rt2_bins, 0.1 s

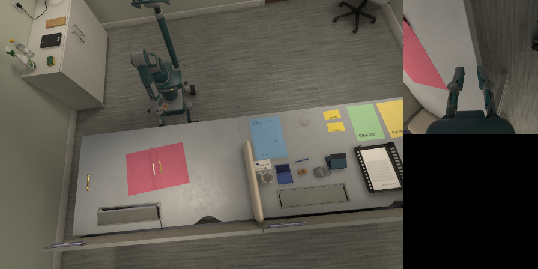R 444 -16 813, 47 -10 -88, -86 18 -48, 20. Base. Camera 1076 394 2302, -30 -5 -95, 10 99 -9

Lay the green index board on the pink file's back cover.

0 128 128 128 128 128 128 182 127 138 128
